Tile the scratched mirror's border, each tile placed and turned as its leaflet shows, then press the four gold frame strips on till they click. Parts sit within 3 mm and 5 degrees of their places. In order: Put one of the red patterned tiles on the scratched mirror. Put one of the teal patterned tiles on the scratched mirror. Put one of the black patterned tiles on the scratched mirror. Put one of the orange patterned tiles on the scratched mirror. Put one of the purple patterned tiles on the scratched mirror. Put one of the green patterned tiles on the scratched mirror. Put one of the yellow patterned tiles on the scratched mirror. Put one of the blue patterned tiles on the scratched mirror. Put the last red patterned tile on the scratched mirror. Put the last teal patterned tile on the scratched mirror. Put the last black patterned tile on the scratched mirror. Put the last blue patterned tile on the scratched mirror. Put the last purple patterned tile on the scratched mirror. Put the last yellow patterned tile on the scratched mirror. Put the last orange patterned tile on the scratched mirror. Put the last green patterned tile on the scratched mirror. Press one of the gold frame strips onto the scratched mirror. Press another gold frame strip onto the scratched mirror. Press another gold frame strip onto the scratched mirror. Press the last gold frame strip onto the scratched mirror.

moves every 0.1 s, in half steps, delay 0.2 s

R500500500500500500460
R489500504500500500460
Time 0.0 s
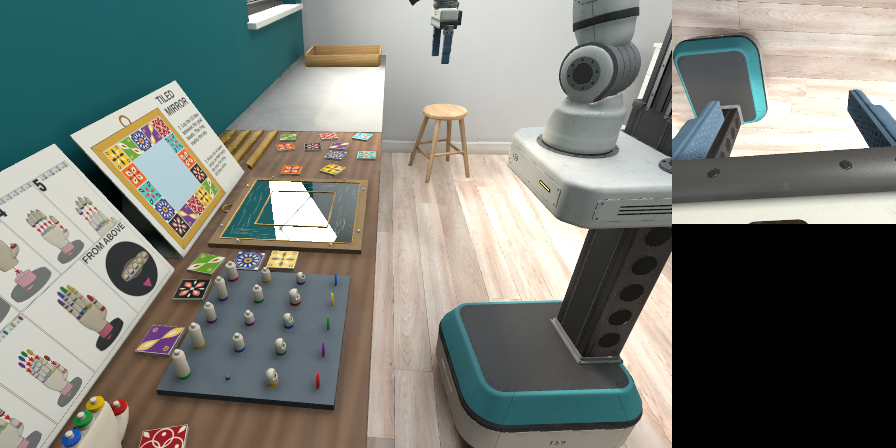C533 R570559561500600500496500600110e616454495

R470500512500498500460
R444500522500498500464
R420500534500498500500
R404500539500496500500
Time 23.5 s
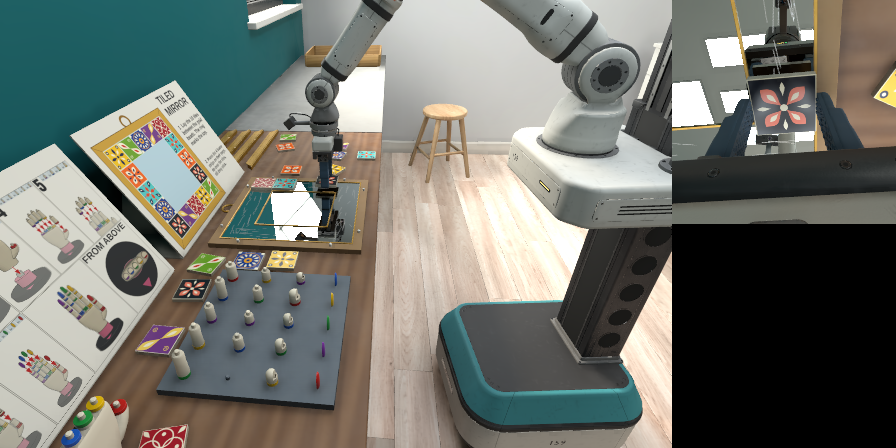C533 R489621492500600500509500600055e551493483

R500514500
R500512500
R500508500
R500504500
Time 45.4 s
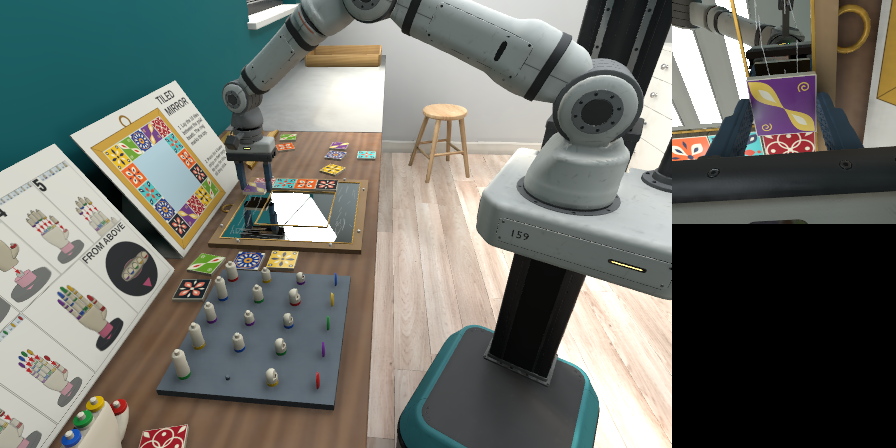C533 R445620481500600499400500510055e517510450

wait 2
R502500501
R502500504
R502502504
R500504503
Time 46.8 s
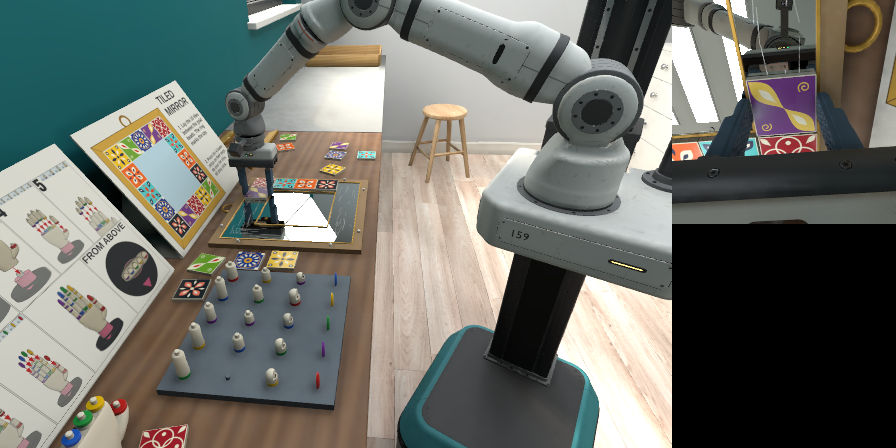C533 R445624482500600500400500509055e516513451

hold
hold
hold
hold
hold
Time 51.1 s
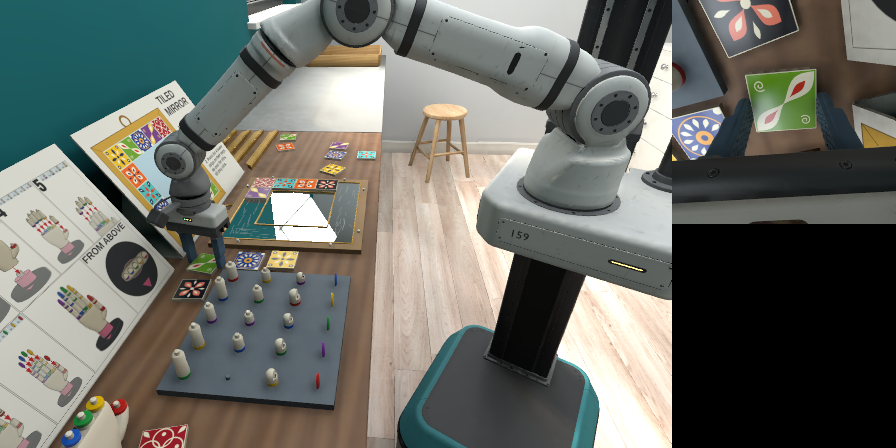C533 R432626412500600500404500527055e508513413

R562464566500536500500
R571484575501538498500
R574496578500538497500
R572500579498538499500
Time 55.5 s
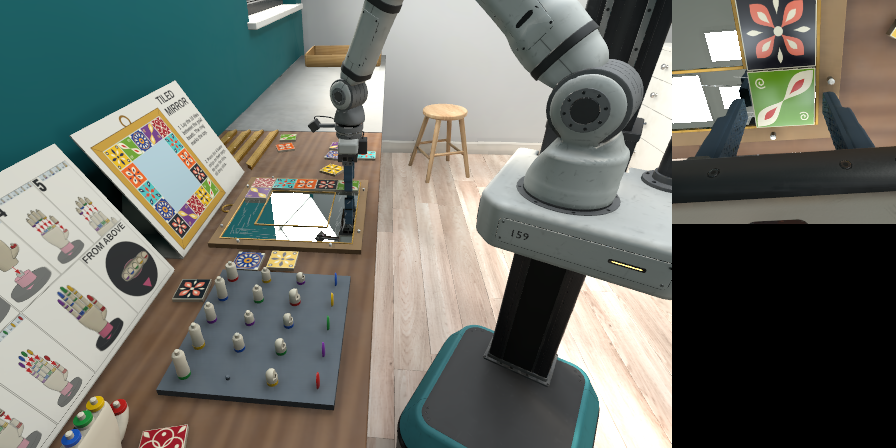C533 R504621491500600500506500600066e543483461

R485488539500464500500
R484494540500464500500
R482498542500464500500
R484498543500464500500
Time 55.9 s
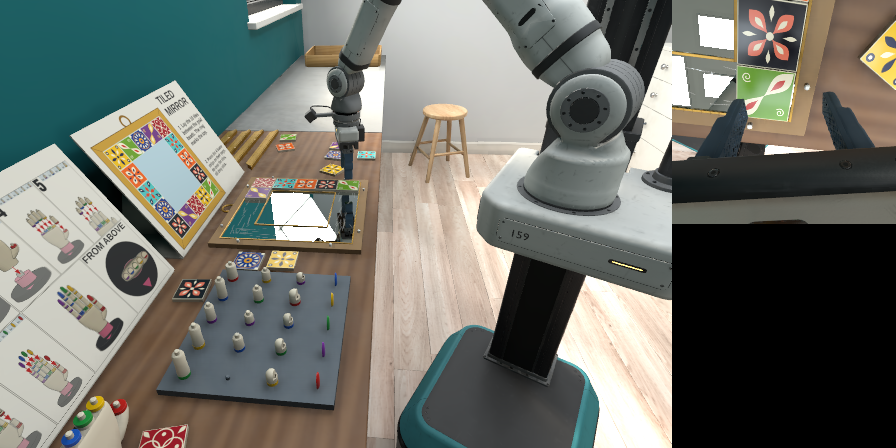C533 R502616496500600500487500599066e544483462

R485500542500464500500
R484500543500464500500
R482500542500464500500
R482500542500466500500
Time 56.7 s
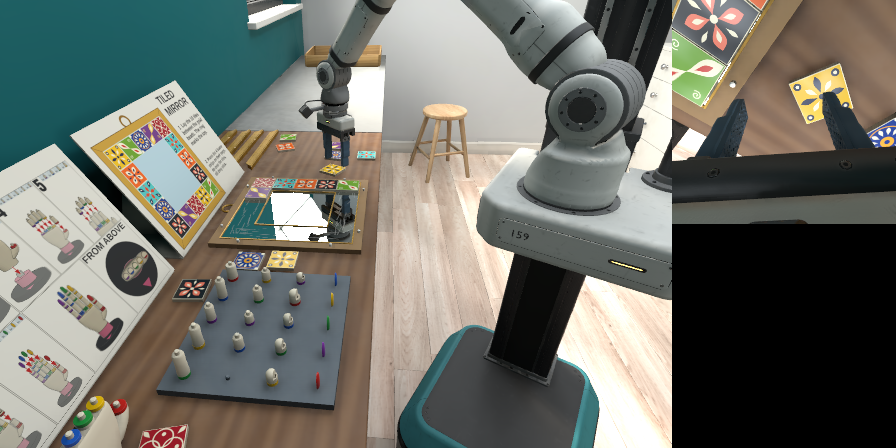C533 R495616515500600499437500577066e543491470

R489514527502472501500
R492514517502480501500
R497512508500488500500
R499508502
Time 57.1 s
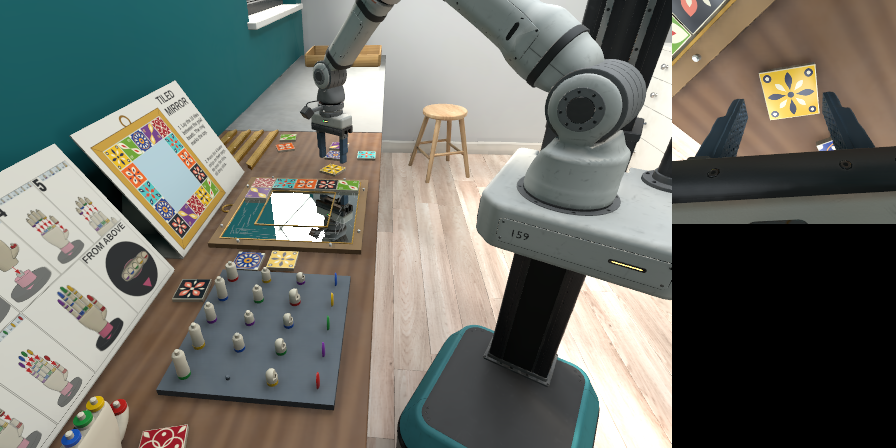C533 R492618522500600500420500560066e541497474

hold
hold
hold
R502514501
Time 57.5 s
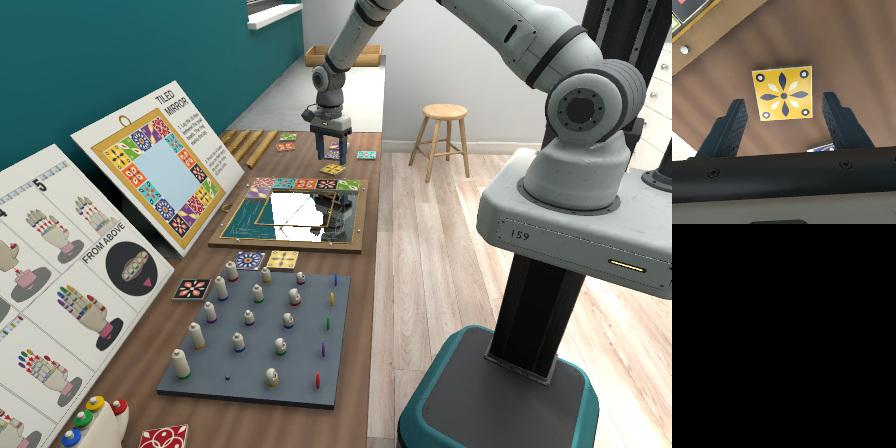C533 R492620523500600499417500556066e541499475

R502528501
R502534501
R500526500
R500516500
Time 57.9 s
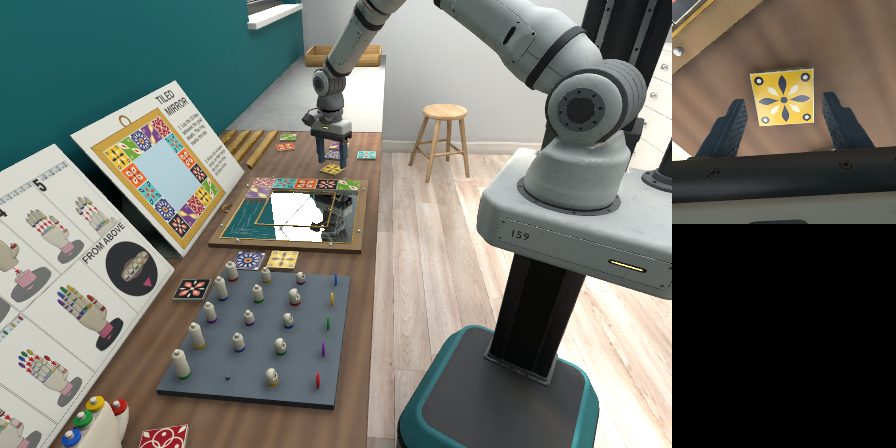C533 R492624523500600500417500556066e540501476

R500510500502500501482
hold
R501502498
hold
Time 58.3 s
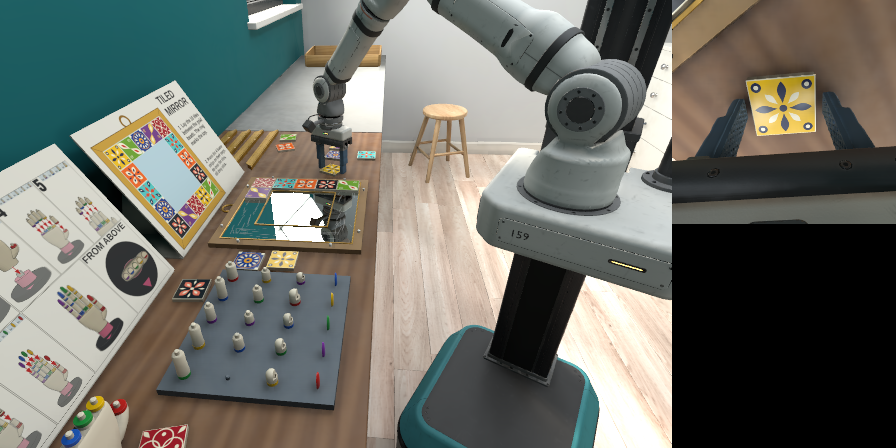C533 R492627523500600500417500556062e539503477

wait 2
R500502500498500499492
hold
R500502500500500500500
hold
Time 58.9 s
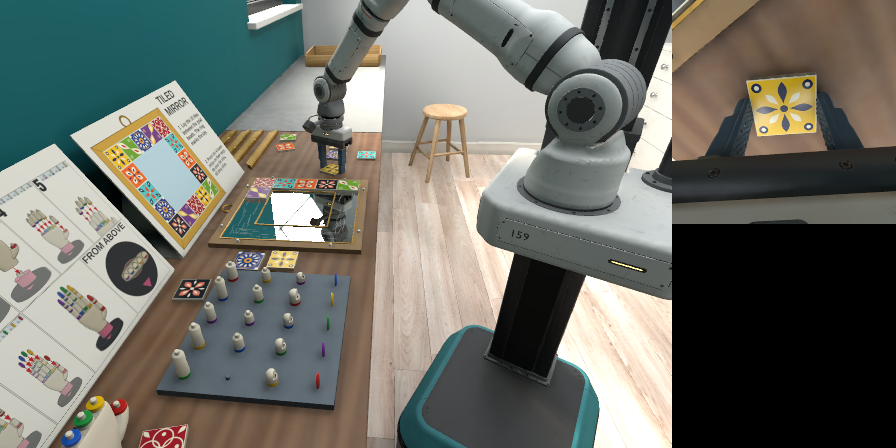C533 R492627523500600500417500556055e539503477

hold
R500482500500498500500
R502464494500494500500
R506446469500486500500
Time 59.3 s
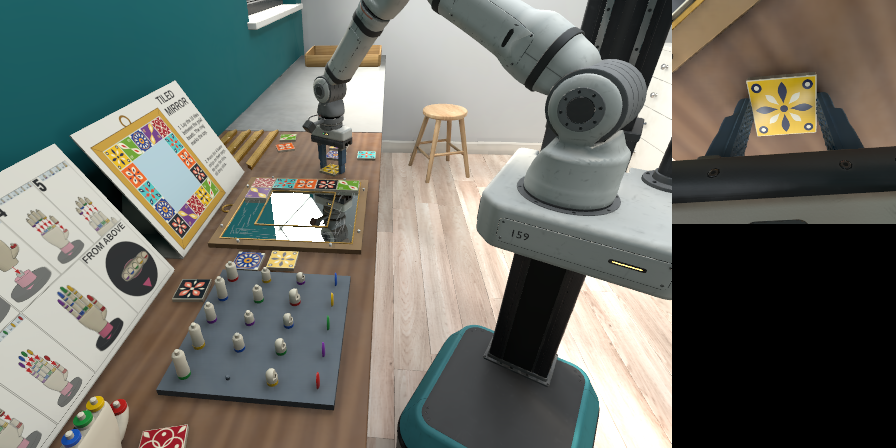C533 R492627523500600500417500556055e539503477

R511446440500478500500
R517462417500474500500
R521484405498474499500
R522496400498474499500
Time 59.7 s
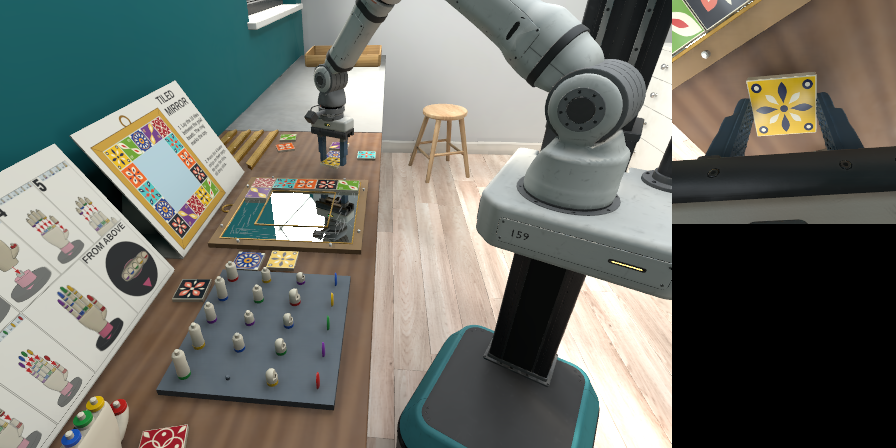C533 R493618517500600500412499548055e541494471

R520498399498472499500
R522498398500472500500
R522502400500474500500
R519512414498476499500
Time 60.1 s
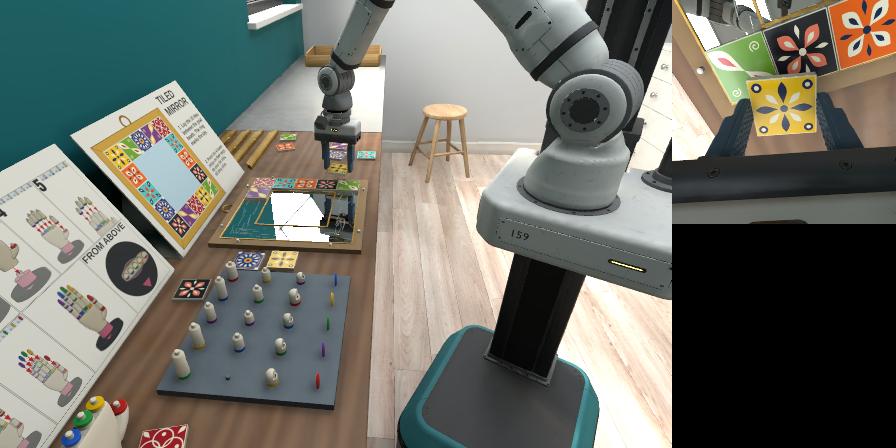C533 R498616497500600500405500530055e542484461

R516520431498478499500
R509524459498486499500
R504520482500492500500
R501512496
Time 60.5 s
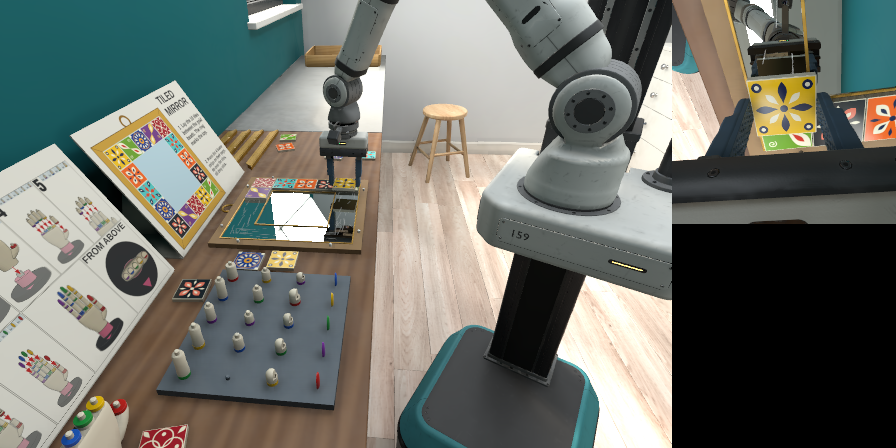C533 R502618479500600500401500512055e541480453

hold
hold
hold
R500500500
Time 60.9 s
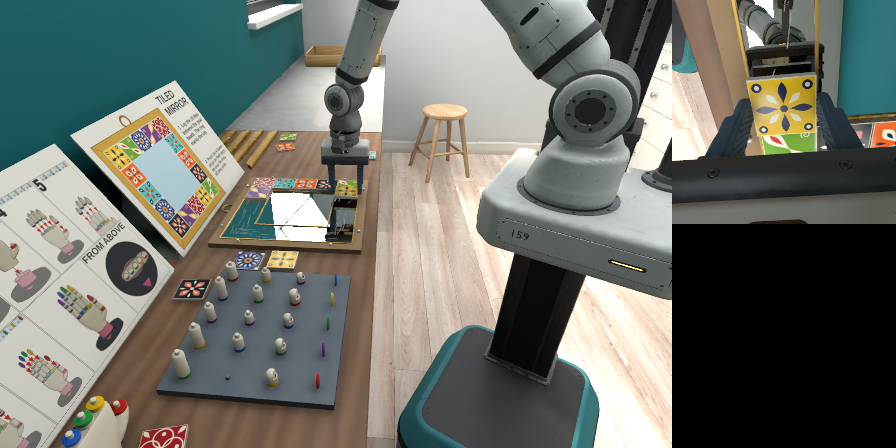C533 R502621476500600500400500509055e540481453

R500504500
R500510500
R499514502
R500512500
R500508500
hold
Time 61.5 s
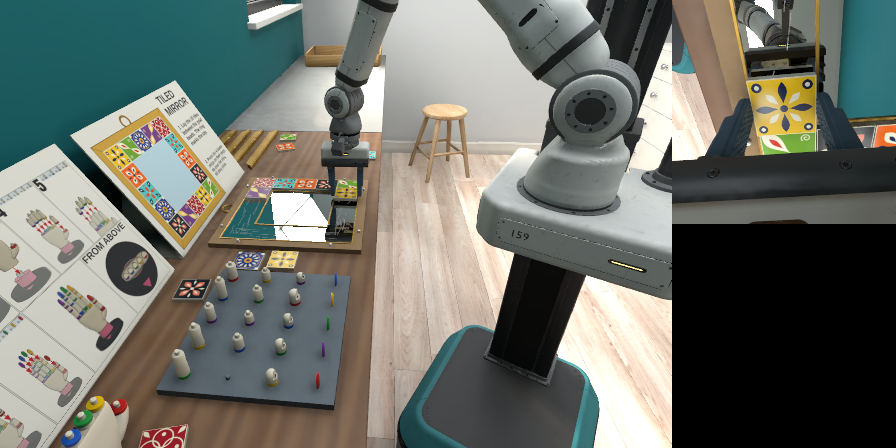C533 R502623476500600500400500509055e539482453

R500502500
hold
hold
R500500500500500500511
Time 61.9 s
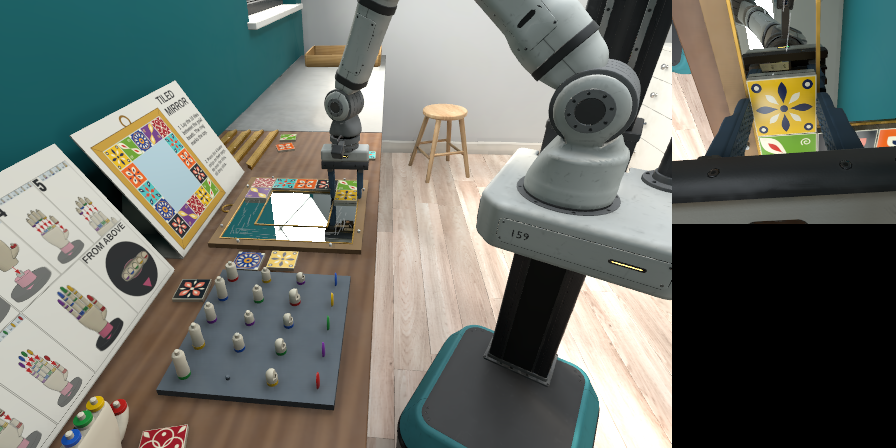C533 R502624476500600500400500509055e538483454

hold
hold
hold
hold
hold
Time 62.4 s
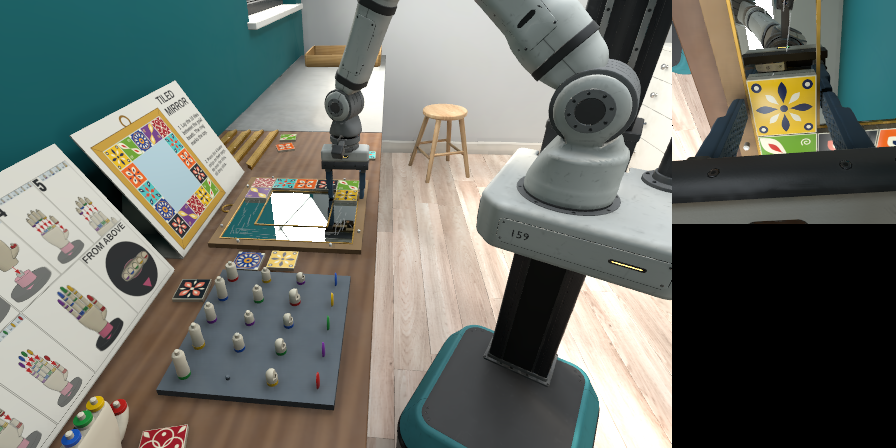C533 R502624476500600500400500509066e538483454

R500480500
R499462507
R495458539500504500500
R491468574500508500500
R489482595500510500500
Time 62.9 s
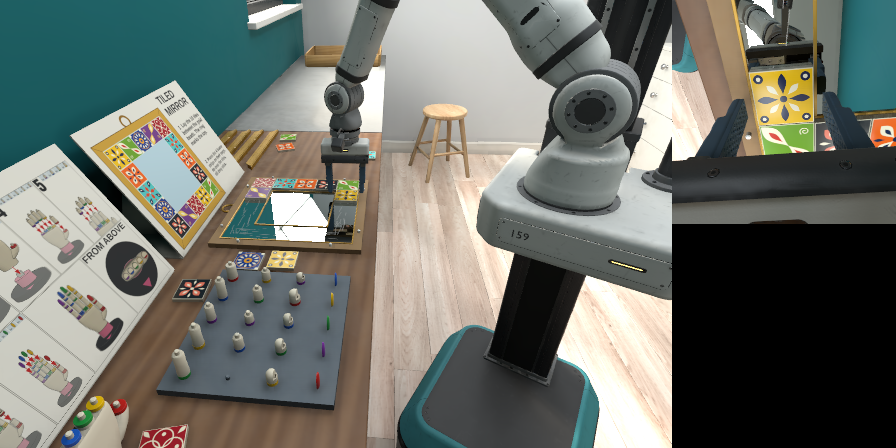C533 R502619478500600500400500509066e540480453

R490494601500508500500
R488500603500508500500
R487502604500508500500
R487500604500508500500
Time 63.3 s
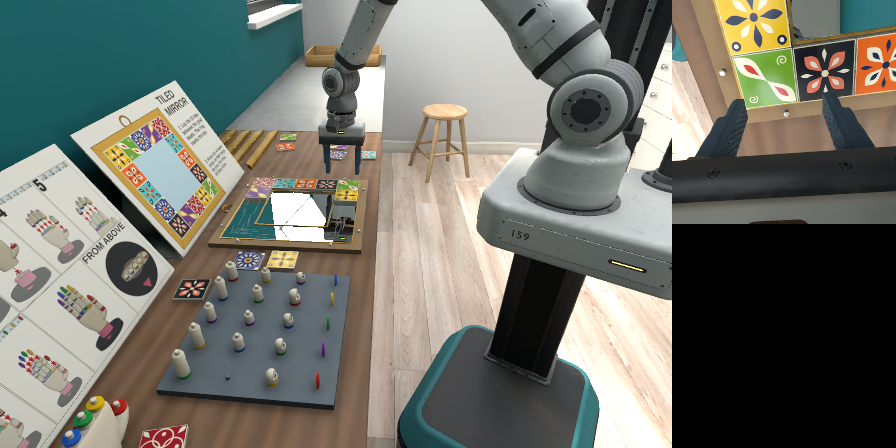C533 R500616497500600500401500515066e543482460

R487500604500508500500
R487500604502510501500
R487500604502510501500
R488500603501508498500
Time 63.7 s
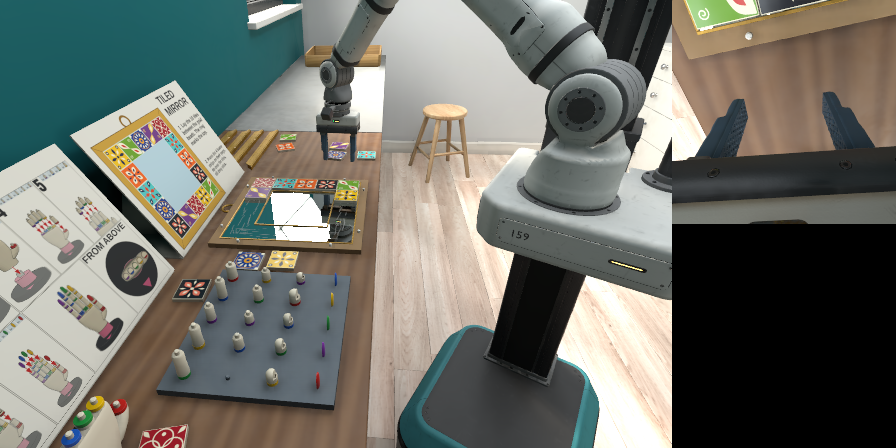C533 R497616519500600499402500521066e544491471

R487502601501508498500
R489506593502508501500
R491512579502508501500
R493516551
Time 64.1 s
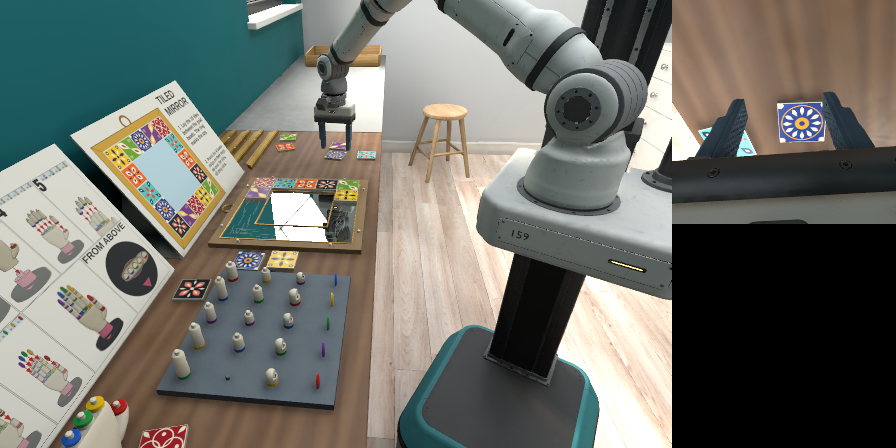C533 R494616541501600500404501527066e544503481

R496518525
R499512507
hold
hold
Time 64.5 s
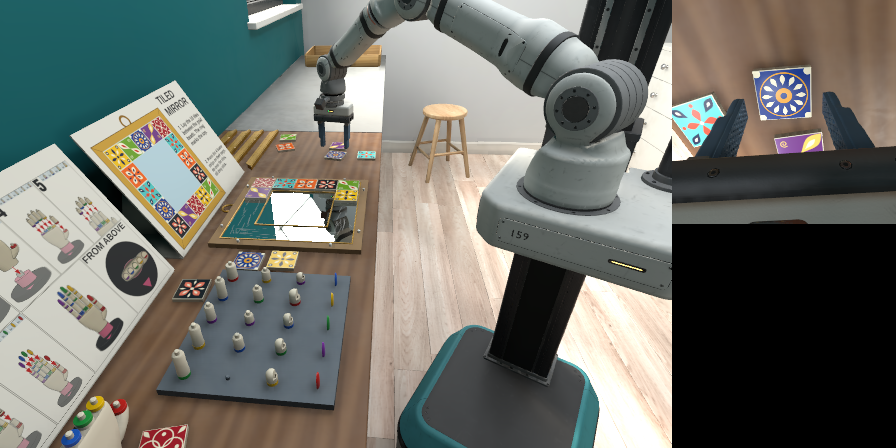C533 R493619550500600500405500530066e543514487

R498498499
hold
hold
hold
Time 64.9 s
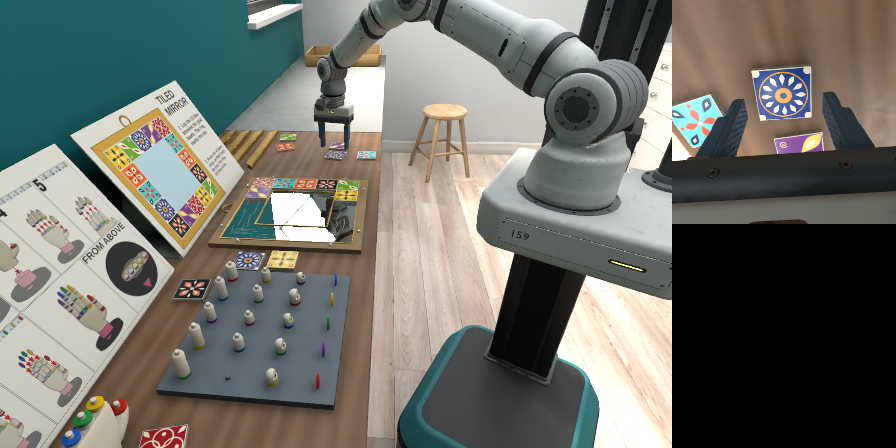C533 R493620550500600500405500530066e543514487

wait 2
R500514500500502500500
R502530501
R502534501
R500526503
R500516500
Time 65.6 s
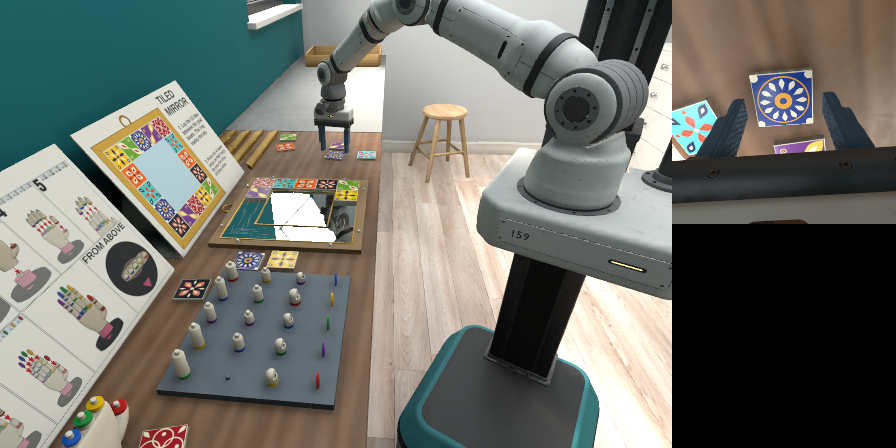C533 R493624550500600500405500531066e543516488

R500510500500500500482
R500504500
hold
hold
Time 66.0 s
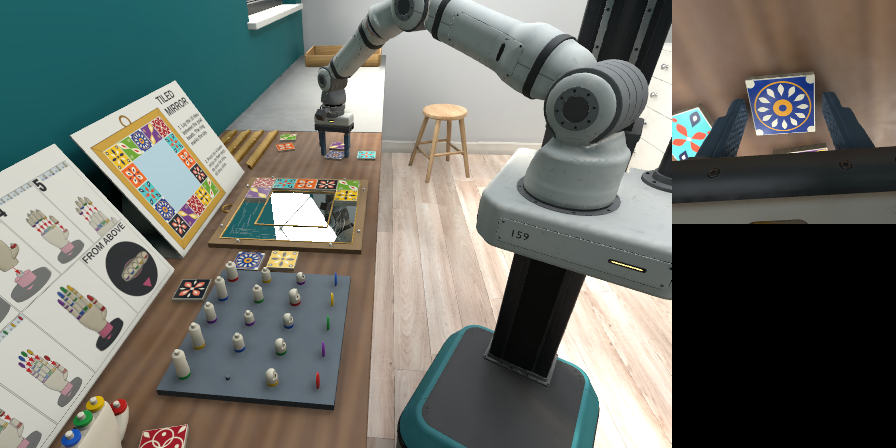C533 R493627550500600500405500531066e542519488

hold
hold
R500500500500500500492
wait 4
R500502500
hold
hold
R501482498
R498464493
R484446472500496500500
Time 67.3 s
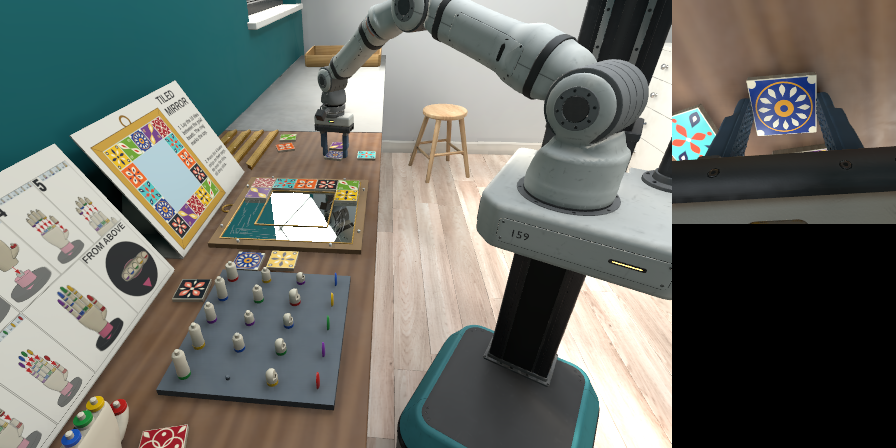C533 R493627550500600500405500531055e542519489

R466448446500494500500
R452464425500494500500
R448484414500494500500
R446496410500492500500
